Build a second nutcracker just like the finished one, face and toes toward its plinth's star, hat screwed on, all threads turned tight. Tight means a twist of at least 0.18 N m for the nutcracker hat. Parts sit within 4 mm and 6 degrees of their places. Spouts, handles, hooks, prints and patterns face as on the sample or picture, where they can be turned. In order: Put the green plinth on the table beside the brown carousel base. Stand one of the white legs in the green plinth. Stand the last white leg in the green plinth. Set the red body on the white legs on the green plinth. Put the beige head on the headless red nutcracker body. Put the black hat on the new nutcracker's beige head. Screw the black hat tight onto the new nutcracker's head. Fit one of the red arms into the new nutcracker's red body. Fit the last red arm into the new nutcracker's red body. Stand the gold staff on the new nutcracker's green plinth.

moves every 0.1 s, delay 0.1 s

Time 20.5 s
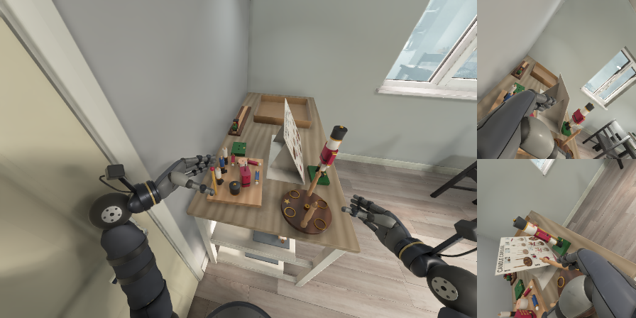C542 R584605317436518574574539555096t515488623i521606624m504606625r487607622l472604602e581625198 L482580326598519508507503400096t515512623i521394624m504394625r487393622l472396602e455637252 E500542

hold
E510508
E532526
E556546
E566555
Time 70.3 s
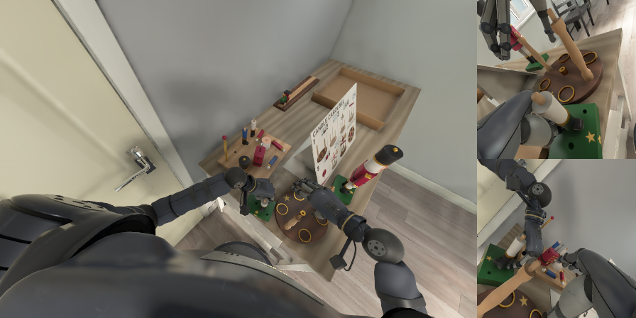C556 R557638299486588545443456569096t515488623i521606624m504606625r487607622l472604602e585620185 L527665310505600498400505492000t516453622i523444624m506450624r490459564l479461558e427628281 E517556

L499474504t499519503m500486502l500500502
L500463504i500494501
L499455504498499502500
L498456499494497505500
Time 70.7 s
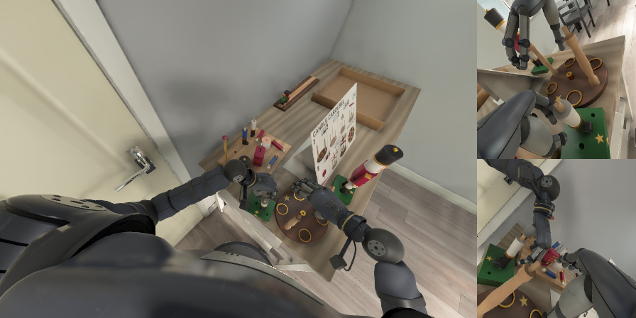C556 R557637299486588545443456569096t515488623i521606624m504606625r487607622l472604602e585620185 L526657311505600499400505492020t515470624i524435625m506435625r490459565l479461559e428627285 E517556

L497460494491494508500
L497466489491490509500
L497473487495487508500
L497483485501485504500
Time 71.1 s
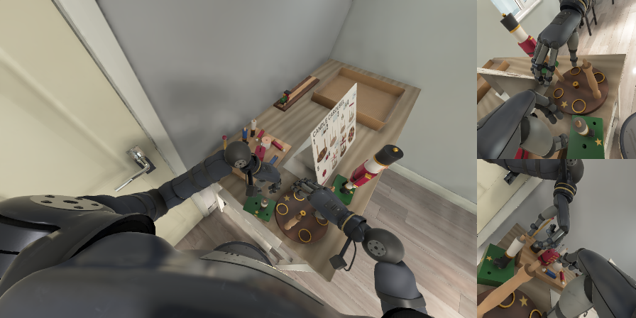C556 R557638299486588545443456569096t515488623i521606624m504606625r487607622l472604602e585620185 L525638310498599490401496485024t515473625i524434625m506434626r490459566l479461560e436625293 E517556

L498492485505485501500
L499498487508487499500
L500502489509489497500
L500505493507492497500
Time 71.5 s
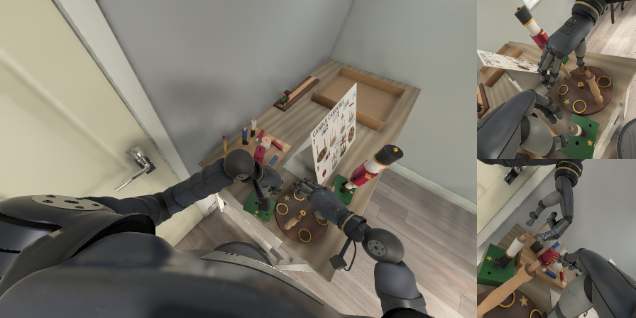C556 R557637299486588545443456569096t515488623i521606624m504606625r487607622l472604602e585620185 L524632304495599491407492463024t515473625i524434625m506434626r490459566l479461560e438627290 E517556

L500506496504495498500
L500504498502498499500
hold
L500500500500500500500
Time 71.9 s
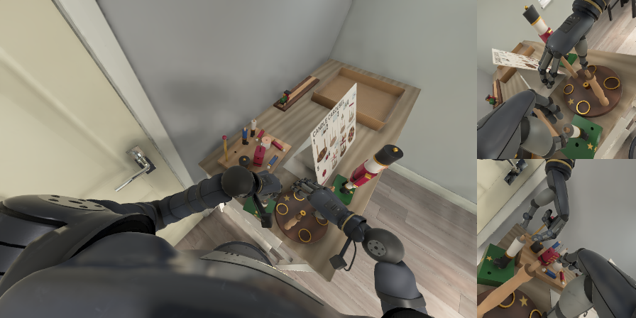C556 R557637299486588545443456569096t515488623i521606624m504606625r487607622l472604602e585620185 L524634301500600500412500453024t515473625i524434625m506434626r490459566l479461560e436629285 E517556

hold
L500501500t500493500i500505500m500505500
L499505500
L498509499i500505500m500506500
L499510499t500495499i500503499m500503499
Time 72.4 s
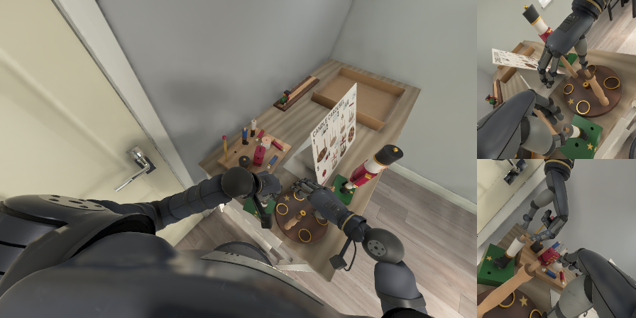C556 R557638299486588545443456569096t515488623i521606624m504606625r487607622l472604602e585620185 L524635301500600500412500453016t515468625i524438626m506437626r490459566l479461560e435629284 E517556

L499509500t501483494i499509497m500508496r500500498l500500498
L499507500t500494498i499503499m500504498r500501500l500500499
L499506499t501487495i499506498m500507497r500500498l500499498
L500506500t502486494i498508497m500506498r500500497l501499497
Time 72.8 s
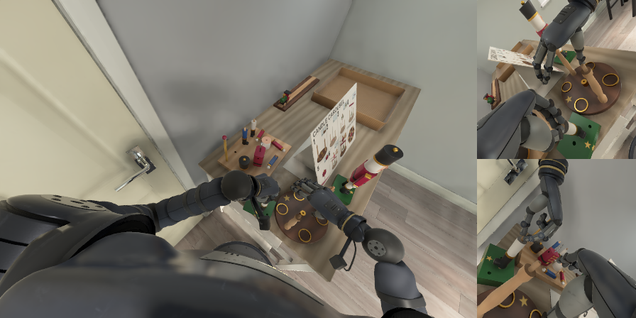C556 R557637299486588545443456569096t515488623i521606624m504606625r487607622l472604602e585620185 L524638301500600500412500453000t515458622i523443624m506444623r490460565l478461559e432629282 E517556

L501507501t502484494i498509497m499506498
L502506503t502487495r500500497l501499498
L502506505t502489496m500503499r500500497l500500498
L503506507t501495498i499506498m501498501l500500498
